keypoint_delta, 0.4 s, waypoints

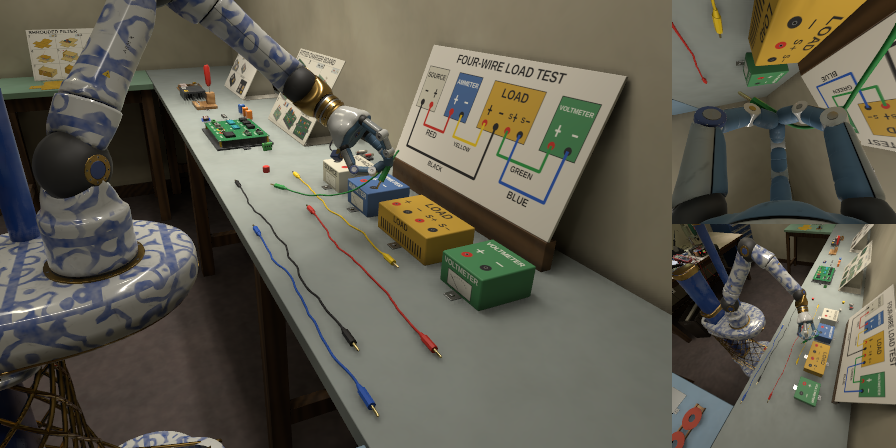R 106 302 917, 72 50 -48, 68 -63 37, 6, tips 0 -16 128, 7 -5 135, -8 -5 135. Base. Camera 474, 0 43 91, 100 0 0

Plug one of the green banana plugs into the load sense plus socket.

R537512479520504532521470513t500506497i474494477m525494478 B500500500
